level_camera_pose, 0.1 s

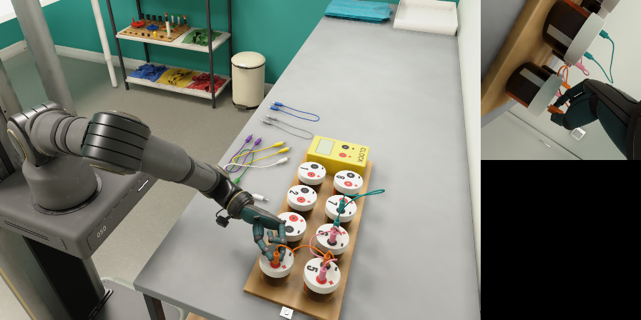R 64 634 470, 14 25 -96, 99 -3 14, 0, tips 11 31 104, 18 50 106, 5 38 53. Base. Camera 730, -1 63 78, 100 1 0
R516659368514525404599497514000t500500500i500500500m500500500 B500500500

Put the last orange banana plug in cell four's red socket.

R516659368514525404599498513000t506522490i500476488m501499500
